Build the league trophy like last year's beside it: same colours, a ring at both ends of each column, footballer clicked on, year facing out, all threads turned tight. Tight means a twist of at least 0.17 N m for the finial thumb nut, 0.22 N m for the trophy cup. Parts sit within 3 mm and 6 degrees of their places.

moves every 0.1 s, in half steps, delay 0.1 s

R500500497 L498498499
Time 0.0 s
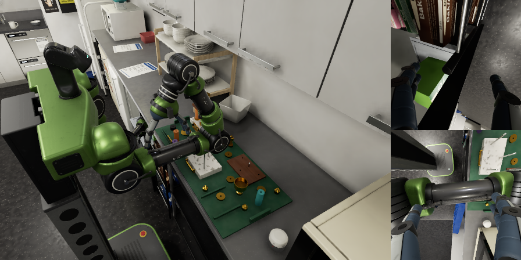C538 R478623396500600500584500555126t500425646i512574647m488574647e519647423 L405790593509588547418533454126t500575645i512426647m488426647e389725493

L500498497501500498500
L500498497502500497500
L500500493505500493500
L499500492508500489500
L498498489510500485500
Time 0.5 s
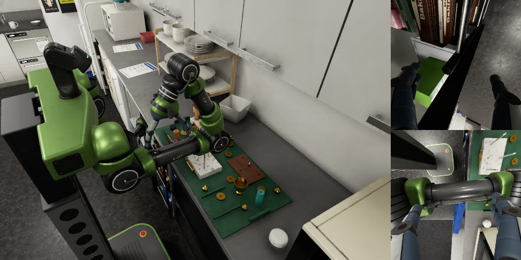C538 R478623397500600500584500555126t500425646i512574647m488574647e519647423 L405790592512586549419537454126t500575645i512426647m488426647e388726491

L498498486513500482500
L499496484514500480500
L499496484514500480500
L499494487513500482500
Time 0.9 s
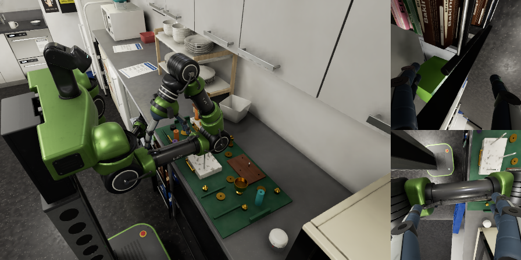C538 R478623396500600500584500555126t500425646i512574647m488574647e519647423 L405790591520582554423547457126t500575645i512426647m488426647e385728484

L500496490508500486500
L499496494506500492500
L498498496
hold
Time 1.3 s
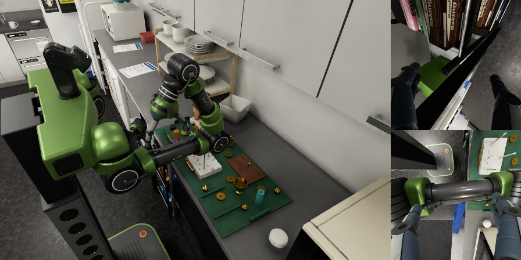C538 R478623396500600500584500555126t500425646i512574647m488574647e519647423 L405789589526577558427555459126t500575645i512426647m488426647e384728480

L498498499501500498500
hold
hold
L497496493
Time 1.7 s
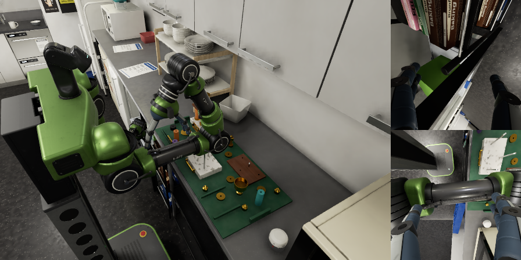C538 R478623397500600500584500555126t500425646i512574647m488574647e519647423 L405789589526577558427555460126t500575645i512426647m488426647e384729480

L495494487
L487492474
L477490462
L467488453
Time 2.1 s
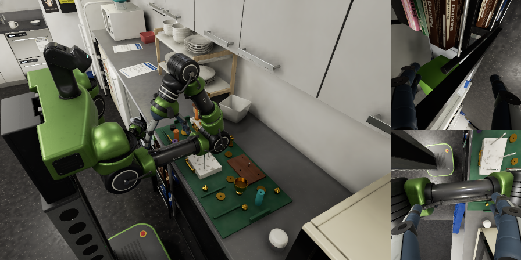C538 R478623397500600500584500555126t500425646i512574647m488574647e519647423 L404789587526577558427555460126t500575645i512426647m488426647e383729477

L457484446
L449484440500502500500
L444482437499504502500
L437482437499506502500
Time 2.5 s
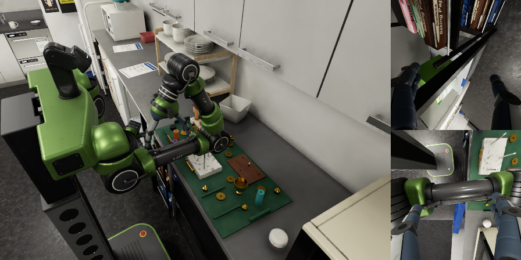C538 R478623396500600500584500555126t500425646i512574647m488574647e519647423 L396786577527577558427555460126t500575645i512426647m488426647e380730466

L431480435498508503500
L422478433496512502500
L414474431495516504500
L410466430494524505500
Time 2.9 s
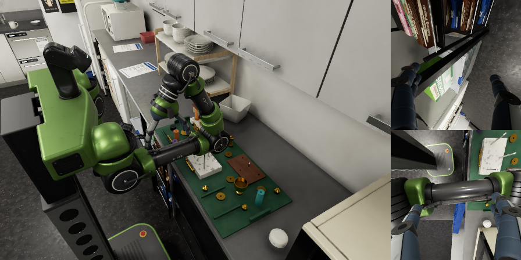C538 R478623396500600500584500555126t500425646i512574647m488574647e519647423 L386783567529578555424554463126t500575645i512426647m488426647e380730455

L409460432491532509500
L419456441490540510500
L430454454489544512500
L446452465488544514500
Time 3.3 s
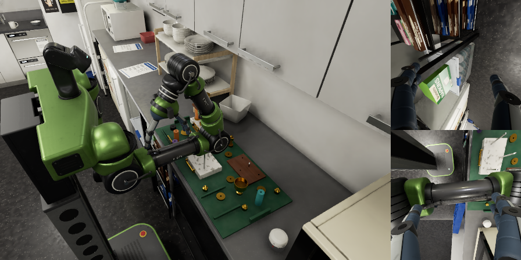C538 R478623396500600500584500555126t500425646i512574647m488574647e519647423 L371777556535582546416549476126t500575645i512426647m488426647e383729451

L457452475488544514500
L468450480490544515500
L473448486491546516500
L481446489491546516500
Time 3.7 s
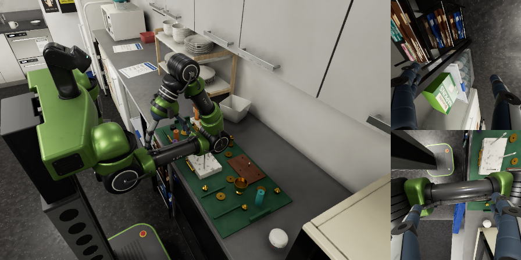C538 R478623396500600500584500555126t500425646i512574647m488574647e519647423 L364768551538588529408540499126t500575645i512426647m488426647e383729455

L484446491492544519500
L489442495493544517500
L491442496495544518500
L494436498496544519500
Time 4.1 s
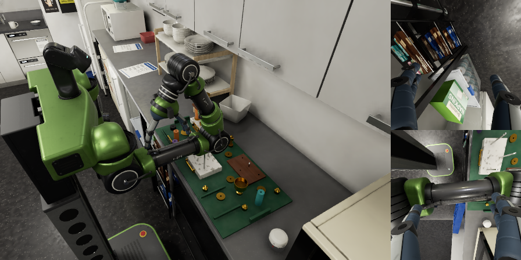C538 R478623396500600500584500555126t500425646i512574647m488574647e519647423 L362760550535592517407532518126t500575645i512426647m488426647e382730459

L497434498497542522500
L498432499500540522500
L500432500500538522500
L500444500500530517500
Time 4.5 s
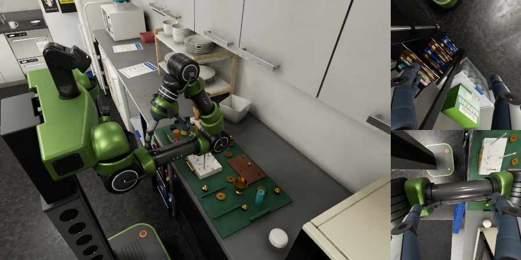C538 R478623396500600500584500555126t500425646i512574647m488574647e519647423 L361749550526596508411521540126t500575645i512426647m488426647e380730464

L500458500501522513500
hold
L500488497
hold
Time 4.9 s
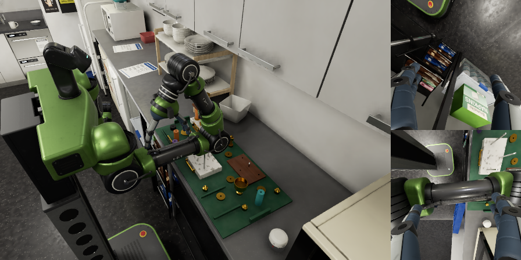C538 R478623396500600500584500555126t500425646i512574647m488574647e519647423 L361743550520598506415514551126t500575645i512426647m488426647e380730466

hold
hold
L498500499
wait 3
L497498498
hold
hold
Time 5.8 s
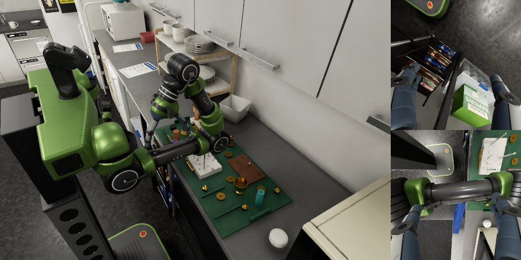C538 R478623396500600500584500555126t500425646i512574647m488574647e519647423 L361742550520598506415515551126t500575645i512426647m488426647e380730466

hold
hold
R498494496 L500494497
R498486496e500488500 L500486497e499488502
R498476496e500476500 L500476497e500476500
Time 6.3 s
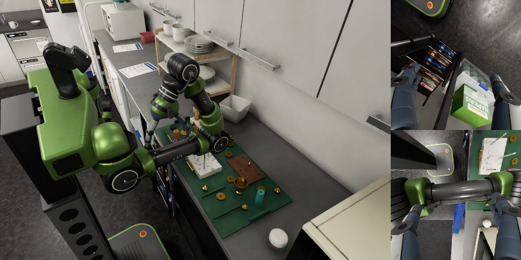C538 R478622396500600500584500555126t500425646i512574647m488574647e519646423 L361742550520598506415515551126t500575645i512426647m488426647e380730466

R497464498e500466500 L498464499e500462500
R497454498e500456500 L498454499e499454502
R498444499e500446500 L498444499e499450504
R500438497e500440500 L498436499e499448509
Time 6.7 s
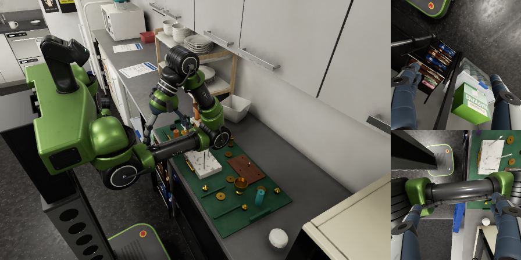C538 R478615396500600500584500555126t500425646i512574647m488574647e519639423 L361735550520598506415515551126t500575645i512426647m488426647e380723466

R500440497e500442500 L500440497e498448506
R498444496e500446500 L500444497e499448504
R498448496e500450500 L500448497e499448502
R500450497e500452500 L498448499e500448500
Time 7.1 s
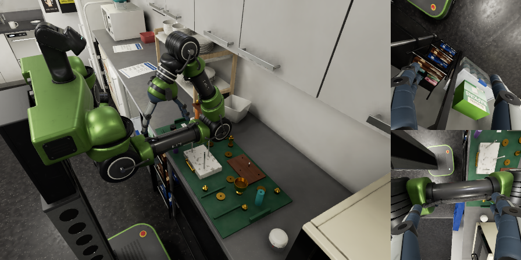C538 R478605396500600500584500555126t500425646i512574647m488574647e519629423 L361725550520598506415515551126t500575645i512426647m488426647e380714467

R500448497e500452500 L498448499e499446502
R498446499e500448500 L498446499e499446502
R497446498e500448500 L500446497e499446502
R497448498e500450500 L500448497e500448500
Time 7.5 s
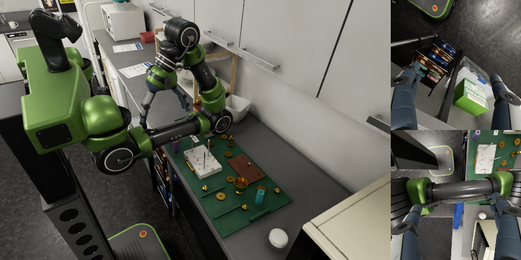C538 R478595397500600500584500555126t500425646i512574647m488574647e519621423 L361715550520598506415515551126t500575645i512426647m488426647e380706467

R498450496e500452500 L500448497e500448500
R500448497e500450500 L498446499e500448503
R500448497e500450500 L498446499e500448503
R500448497e500450500 L498448499e499448502
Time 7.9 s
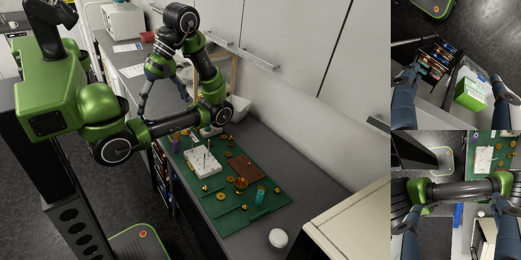C538 R478587396500600500584500555126t500425646i512574647m488574647e519612423 L361706550520598506415515551126t500575645i512426647m488426647e380697467

R498450496e500452500 L500450497e500448500
R498448496e500450500 L500448497e499448502
R498450496e500452500 L500448497e500448500
R498448496e500450500 L498446499e499448502
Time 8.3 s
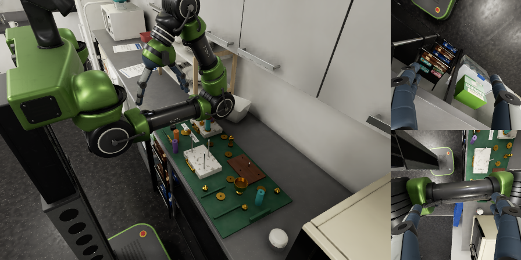C538 R478578396500600500584500555126t500425646i512574647m488574647e519603423 L361698550520598506415515551126t500575645i512426647m488426647e380688467

R498448496e500450500 L498446499e499448502
R498448499e500450500 L498448499e499448502
R498450499e500452500 L500450497e500448500
R498450499e500452500 L500448497e500448500
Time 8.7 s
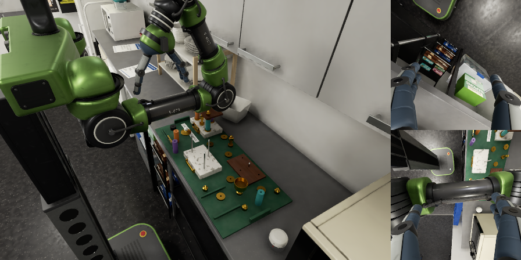C538 R478571397500600500584500555126t500425646i512574647m488574647e519595423 L361690550520598506415515551126t500575645i512426647m488426647e380680467

R498448496e500450500 L500446497e500448500
R498448496e500450500 L498446499e499448502
R498448496e500450500 L498448499e499448502
R498452496e500454500 L498452499e501448498
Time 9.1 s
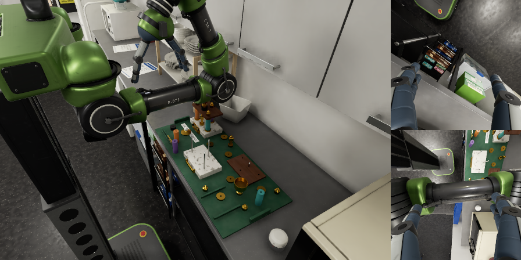C538 R478561396500600500584500555126t500425646i512574647m488574647e519586423 L361681550520598506415515551126t500575645i512426647m488426647e380671467

R498458496e498462499 L500460497e502448494
R498470496e498472499 L500470497e502458494
R500482497 L500482497e501474496
Le500488500
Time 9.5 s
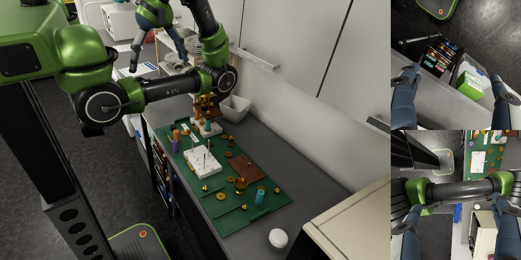C538 R478557396500600500584500555126t500425646i512574647m488574647e519581423 L361676550520598506415515551126t500575645i512426647m488426647e380664466

hold
hold
hold
hold
B500499500
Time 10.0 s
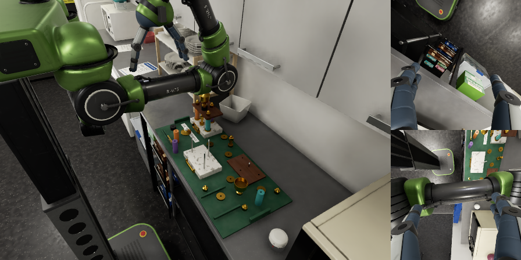C538 R478557397500600500584500555126t500425646i512574647m488574647e519581423 L361676550520598506415515551126t500575645i512426647m488426647e380664466

B500491497
B500477491
B499462486
L507490483 B498451483
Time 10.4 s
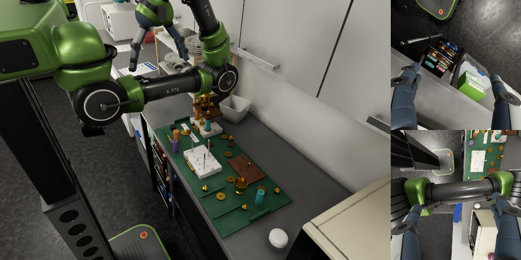C538 R481556390500600499585500553126t500425646i512574647m488574647e524581412 L368677546521598504416515553126t500575645i512426647m488426647e386664458

R511502474 B498446481
B499446480
B499451482
B499461486
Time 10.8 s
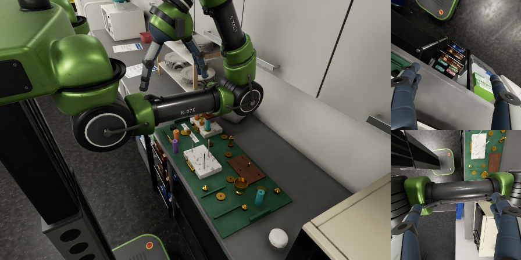C538 R494557360500600500588500548126t500425646i512574647m488574647e536580386 L389675523520598505419514558126t500575645i512426647m488426647e400663439

B499476491
hold
hold
hold
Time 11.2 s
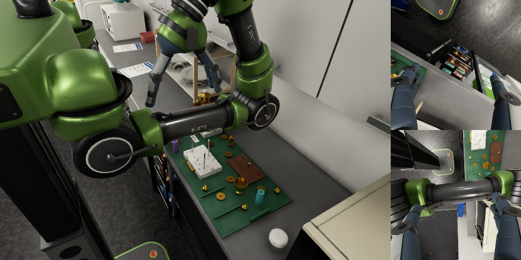C538 R495556356500600500588500547126t500425646i512574647m488574647e538580380 L393676520521598504420514559126t500575645i512426647m488426647e404663435

hold
L504494491
hold
hold
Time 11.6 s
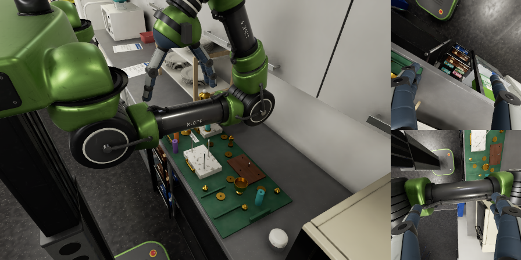C538 R495556357500600500589500547126t500425646i512574647m488574647e539581378 L393676521521598504420515559126t500575645i512426647m488426647e404664434

hold
hold
hold
hold
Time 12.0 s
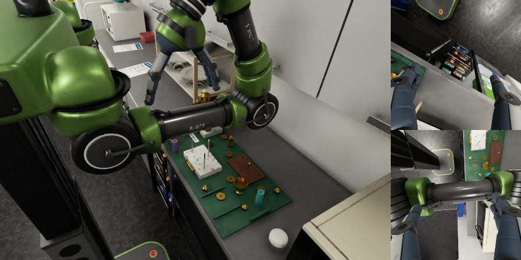C538 R495556356500600500589500547126t500425646i512574647m488574647e538580379 L393676520521598504420515559126t500575645i512426647m488426647e404663434

hold
hold
hold
hold
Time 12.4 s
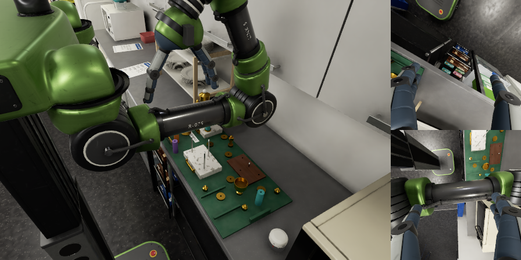C538 R495556357500600500588500547126t500425646i512574647m488574647e538580379 L393676520521598504420515559126t500575645i512426647m488426647e404663435

hold
hold
hold
hold
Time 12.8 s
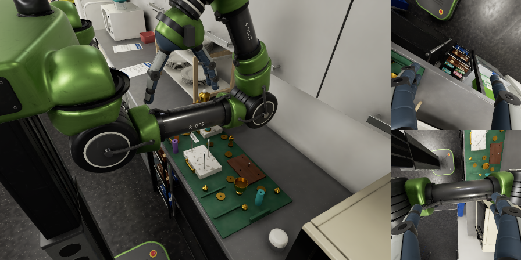C538 R495556356500600500589500547126t500425646i512574647m488574647e538580379 L393676520521598504420515559126t500575645i512426647m488426647e404663434

hold
hold
hold
hold
hold
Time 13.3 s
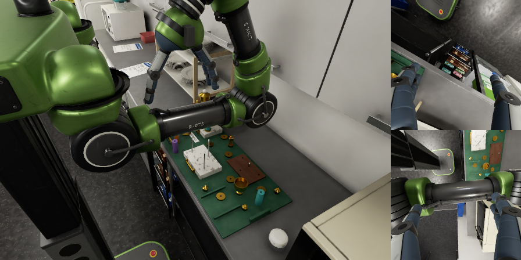C538 R495556356500600500589500547126t500425646i512574647m488574647e538580379 L393676520521598504420515559126t500575645i512426647m488426647e404663434

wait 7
R501492496498500506500t500505500i500495500m500495500 L507492493500502500500t500495500i500505500m500505500
R505484496494500515500t500512500i500488500m500488500 L520486489500506500500t500488500i500512500m500512500
R512470501489498534500 L546476479500516503500t500488500i500512500m500512500
R518460505486496549500t500511499i500490499m500490499 L572470470500524503500t500489500i500511500m500511500
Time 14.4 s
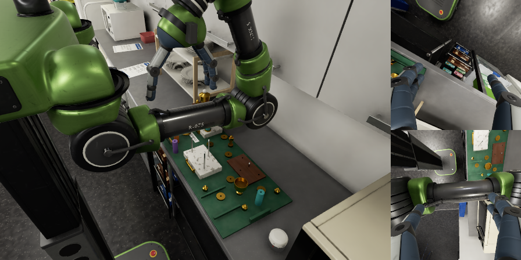C538 R496554356492600497588509547111t500435646i512563647m488563647e539582378 L396674519520598503422514561111t500565646i512436647m488436647e404664434

R529456511484498565500t500511499i500489499m500489499 L599464459499532504500t500489500i500511500m500511500
R540462516483498576500t500511500i500489500m500489500 L614462452499536504500t500489500i500511500m500511500
R549478517487502581500t500512500i500488500m500488500 L623464449499538504500t500489500i500511500m500511500
R555498516492504585500t500513497i500487497m500487497 L625466446501540506500t500489499i500511498m500511498
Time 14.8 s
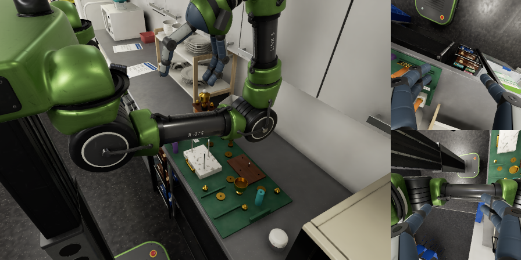C538 R501548359453588487576547545086t500448645i512551647m488551647e539593373 L414668512517599500435512575086t500552646i512449647m488449647e404663432

R552518512499510585500t500512493i500488493m500488493 L628468446502540504500t500489495i500511494m500511494
R550536508507514585500t500513487i500487487m500487487 L628470446500542503500t500489490i500512489m500512489
R545550505512518584500t500513487i500488487m500488487 L628472446500542503500t500487485i500513486m500513486
R539558503516522582500t500512491i500489491m500489491 L628474446500542503500t500488488i500511489m500511489
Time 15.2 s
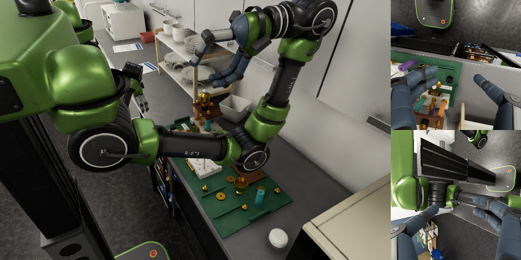C538 R510553361413550495543580542048t500467632i512532633m488532633e534614362 L438663502513599496457509590051t500536634i512467634m488467634e404664433

R532564503517524580500t500504498i500501500m500501500 L630476447502542504500t500489493i500511494m500511494
R525564506518528579500t500504498i500498499m500498499 L630478447502542504500t500499500i500500499m500500499
R520562509519530577500t500504499i500495499m500495499 L631482448502542504500t500490495i500508497m500508497
R518558513519532577500t500503498i500498497m500498497 L631484448502542501500t500496498i500502499m500502499
